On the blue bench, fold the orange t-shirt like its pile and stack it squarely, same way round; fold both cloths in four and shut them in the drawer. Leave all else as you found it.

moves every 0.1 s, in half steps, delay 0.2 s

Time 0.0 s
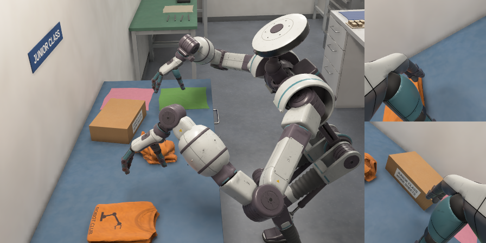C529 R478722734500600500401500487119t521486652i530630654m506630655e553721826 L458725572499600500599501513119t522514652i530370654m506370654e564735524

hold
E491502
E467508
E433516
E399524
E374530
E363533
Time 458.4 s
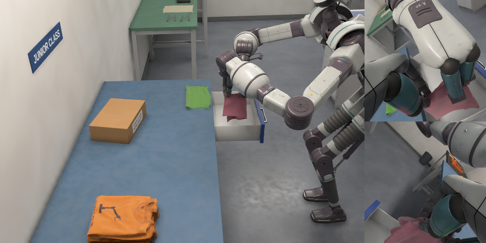C529 R576738736482598487499487401001t522546653i530566655m505569655e611710877 L557736737499600490498490401000t521449651i529432654m506435652e620708632

R506548508492500500500t501512496 L508550506492500500500
R502536504494500500500 L504536504494500500500
R500526500 L502526502496500500500
R500516500498500500500 L500514500
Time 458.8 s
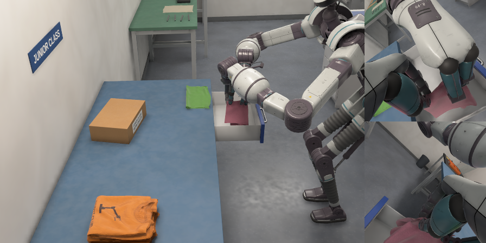C529 R578748738482597482499481402001t522546653i530565655m506569655e617716881 L558746738499599485498485401000t521449651i529432654m506435652e620711633

hold
hold
hold
hold
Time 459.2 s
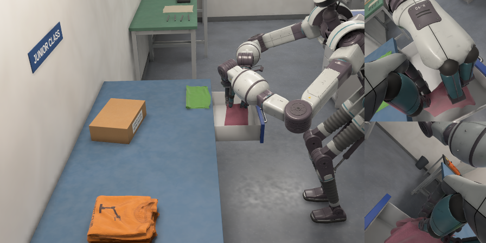C529 R578752738482596480499479402000t522546653i530565655m506569655e619718881 L558750738499599483498483401000t521449651i529432654m506435652e620712634

hold
hold
hold
R500486500502500500500 L500486500
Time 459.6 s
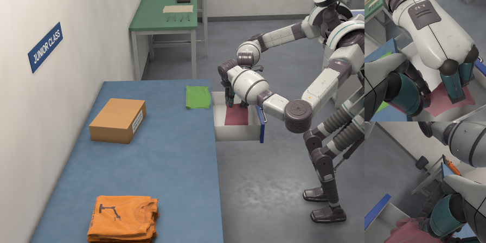C529 R578752738482596480499479402000t522546653i530565655m506569655e618718881 L559750739499599483498483401000t521449651i529432654m506435652e620712634

R500470498504500500500 L500470498502500500500
R500450496506500500500t501514496i499492497m500494497 L498450496506500500500
R502440496508500500500t501513496 L500440496508500500500e498476488
R502432494508500500500t501514496 L500432494508500500500
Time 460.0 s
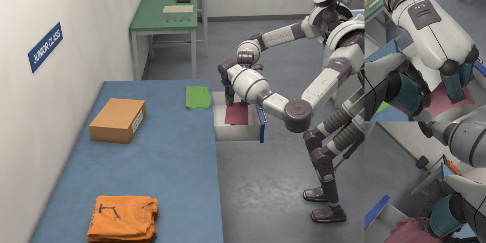C529 R578749738482597481499481402000t522546653i530565655m506569655e617717881 L559747738499599484498484401000t521449651i529432654m506435652e620712634

R502432492508500500500t501512496e466454484 L500432492508500500500
R500432492508500500500e464450480 L498434492508500500500
R500432492508500500500 L500434492508500500500
R502434490508496500500t501513496 L500434490506498498500
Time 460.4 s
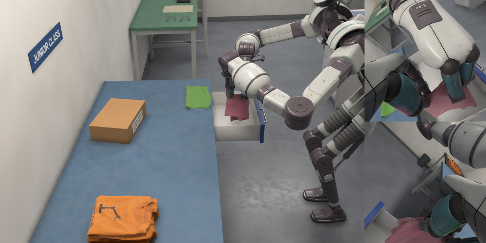C529 R578733737482597487499487401000t522546653i530565655m505568655e609706877 L559731737499600490498490400000t521449651i529432654m506435652e619706631

R500434488506494500500 L500434486506494498500
R500434484504492500500 L498436482504492500500
R500436480504492500500 L500438478504492500500
R500438478504492500500 L500438474504492500500e506468482
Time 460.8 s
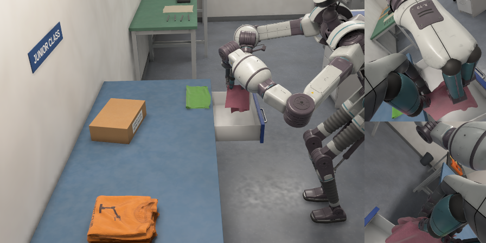C529 R578720735482598491502491400000t522546653i530565655m505568655e602698872 L559718735500600495501495400000t521449651i529432654m506435652e619701629

R500438476504494500500 L500440470504492500500
R502440474504494500500e474454464 L500440466504492500500
R502444472504494500500e474452460 L500442466504494500500
R500450474504494500500 L500450468502494500500
